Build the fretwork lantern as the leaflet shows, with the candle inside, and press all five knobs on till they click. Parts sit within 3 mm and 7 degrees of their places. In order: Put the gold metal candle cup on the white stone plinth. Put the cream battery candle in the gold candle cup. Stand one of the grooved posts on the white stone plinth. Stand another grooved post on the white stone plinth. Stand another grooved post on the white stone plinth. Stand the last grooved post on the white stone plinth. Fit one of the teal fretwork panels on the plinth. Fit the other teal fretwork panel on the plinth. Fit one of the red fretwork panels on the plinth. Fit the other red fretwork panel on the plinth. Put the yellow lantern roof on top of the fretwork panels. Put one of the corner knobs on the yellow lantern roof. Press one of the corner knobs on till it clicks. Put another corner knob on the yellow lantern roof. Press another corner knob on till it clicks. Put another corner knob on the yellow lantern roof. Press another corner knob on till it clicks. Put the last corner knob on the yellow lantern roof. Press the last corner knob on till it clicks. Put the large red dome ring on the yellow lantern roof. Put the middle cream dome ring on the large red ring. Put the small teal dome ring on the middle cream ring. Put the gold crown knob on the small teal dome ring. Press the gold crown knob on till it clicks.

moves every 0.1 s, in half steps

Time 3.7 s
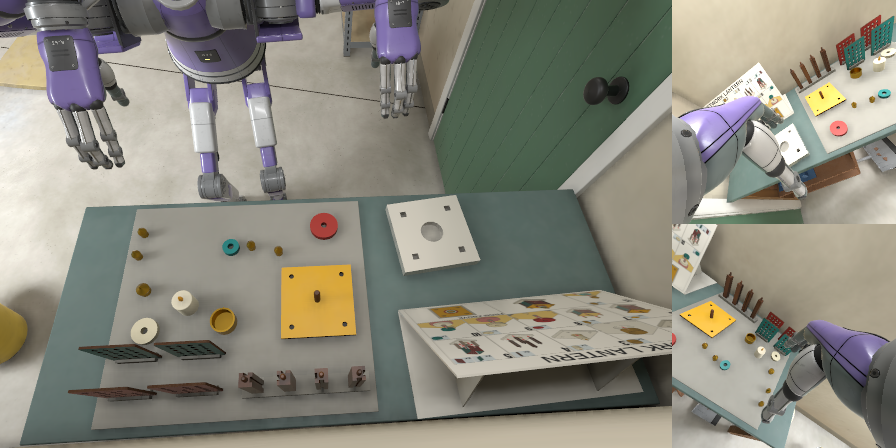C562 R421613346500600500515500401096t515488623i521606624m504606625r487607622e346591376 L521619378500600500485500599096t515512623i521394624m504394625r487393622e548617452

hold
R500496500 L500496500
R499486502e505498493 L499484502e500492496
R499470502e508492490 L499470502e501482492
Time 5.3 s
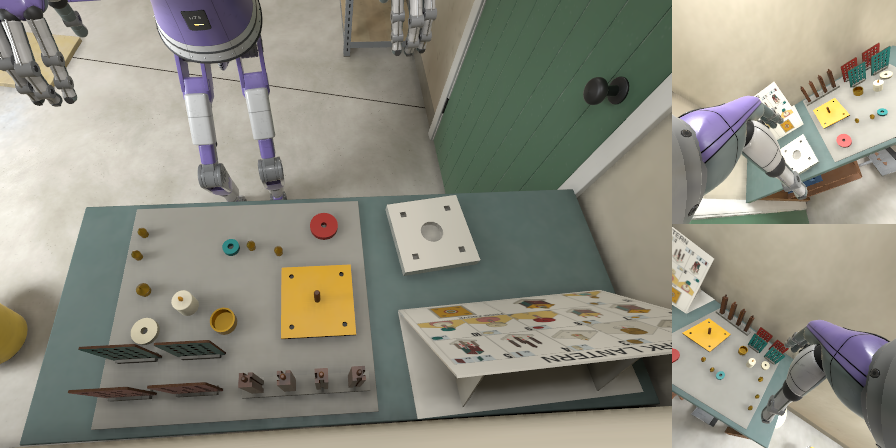C562 R420582347500600499515499401096t515488623i521606624m504606625r487607622e349569376 L521588378500600499485501599096t515512623i521394624m504394625r487393622e546595445

R500462500e502462505 L500460500e496466494
R501464498e500462506 L500464500e496464498
R501476498e498468506 L499476497e498468506
R500492496502500501500e499486502 L500490496502500501500e497484501
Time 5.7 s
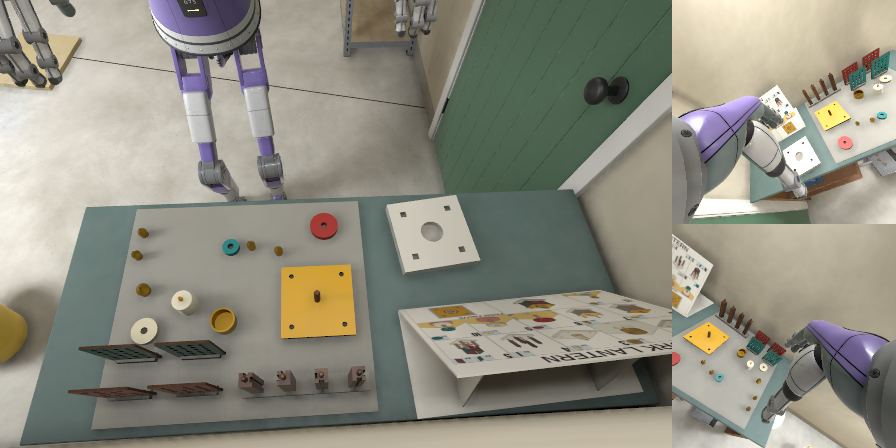C562 R421576347500600499515499401096t515488623i521606624m504606625r487607622e349562377 L521581378500600499485501599096t515512623i521394624m504394625r487393622e546588445

Le499502493
L501504498
hold
R501496503
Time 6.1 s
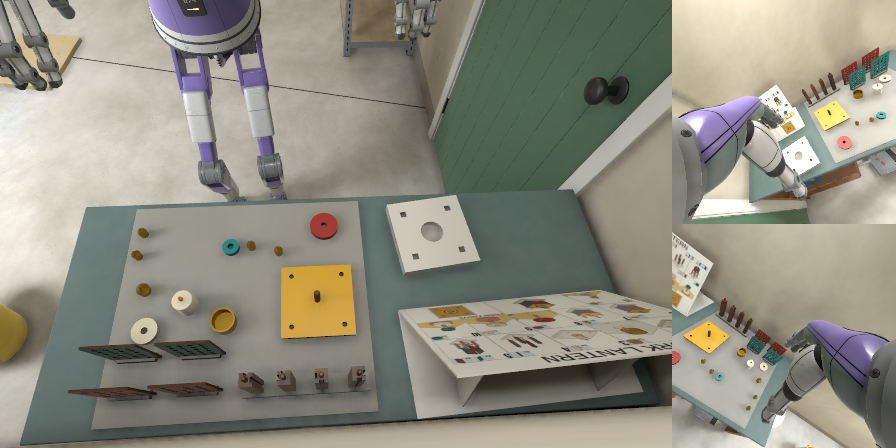C562 R421576346500600500515500401096t515488623i521606624m504606625r487607622e349562377 L521582378500600500485500599096t515512623i521394624m504394625r487393622e545588444

Lm500501500r500501500
L511510494500498500500t500494501i500506501m500506500r500506500
L527528483500494500500t500489501i500511501m500512500r500512500
L535556482500490500500t500488501i500512501m500512500r500512500
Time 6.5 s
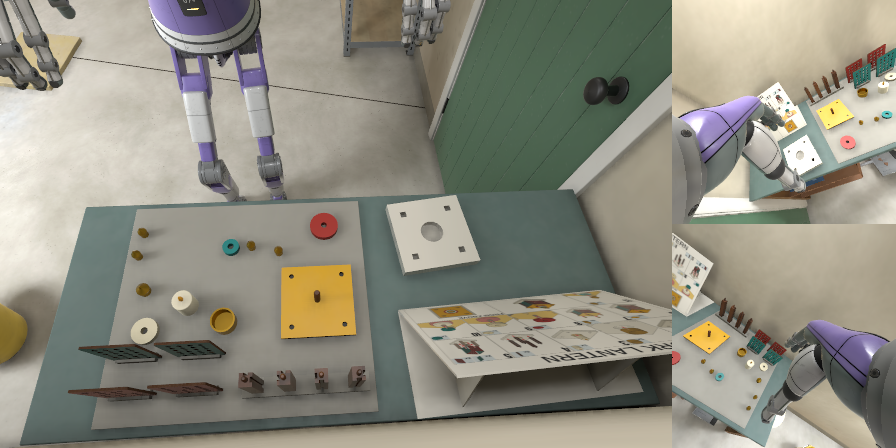C562 R421576346500600500515500401096t515488623i521606624m504606625r487607622e349562377 L524586376500600500482500598085t515503624i521404626m504403625r488403622e546589446

L536582491502490501500t500487500i500512500m500512500r500512500
L533600505502488501500t500488500i500511500m500512500r500512500
L525608517500486500500t500488500i500510500m500512500r500512500
L515608526500486500500t500488500i500511500m500512500r500512500
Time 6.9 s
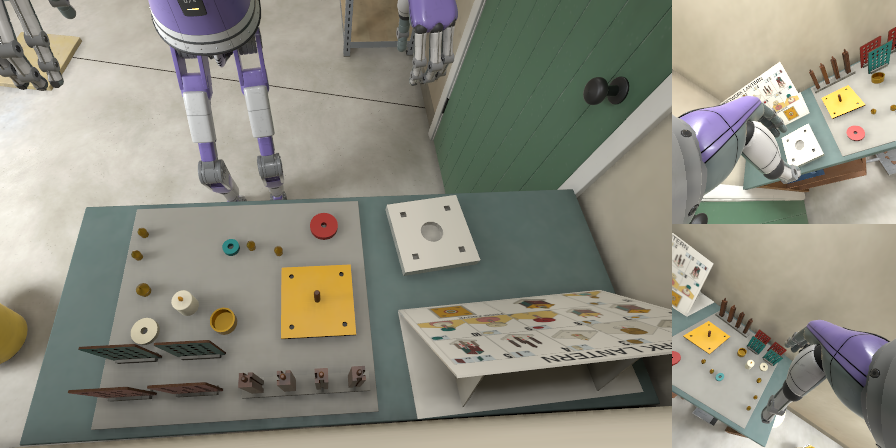C562 R421576346500600500515500401096t515488623i521606624m504606625r487607622e349562377 L531607377500600501473498596056t515488624i521418626m504418625r488418622e547589463

L509606532499486502500t500496500i500502500m500501500r500505500
L505606535499486502500t501483498i500509499m500504499r500504500
L503608536500486500500t500499500i500505500m500504500r500503500
L497610538502486501500t500499500i500504500
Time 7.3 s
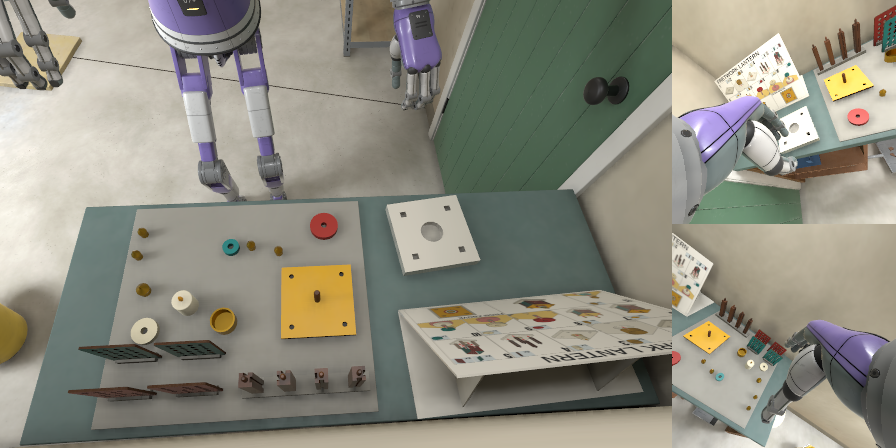C562 R421576347500600500515500401096t515488623i521606624m504606625r487607622e349562377 L531629384499600502464498593039t515479624i521426625m504424625r488424622e544580478

L496604537501488503500t500494499i500505499m500502500e492488520
L493606538501488503500t500501500i500499500m500501500e497496518
L492604540500486500500i500499500
L490608541502486501500
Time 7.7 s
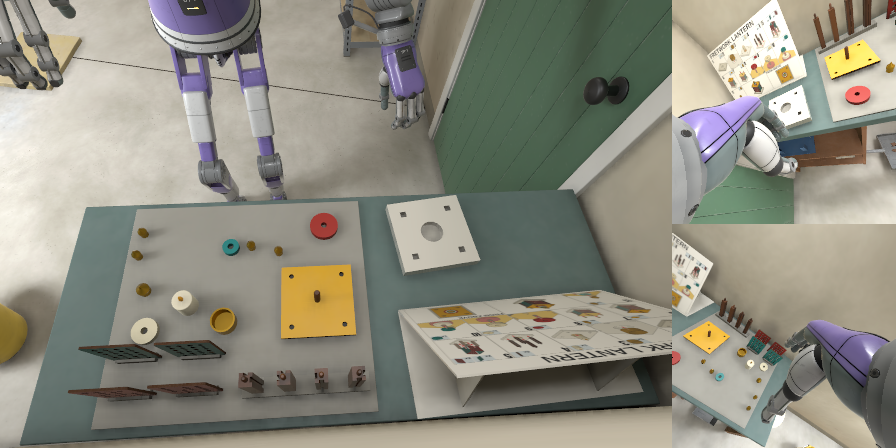C562 R421576346500600500515500401096t515488623i521606624m504606625r487607622e349562377 L530652393498600503455497589039t515480624i521426625m504425625r488425622e543578481

L488608540502486501500
L486604540500486500500
L486604540500486500500
L484604539502486501500
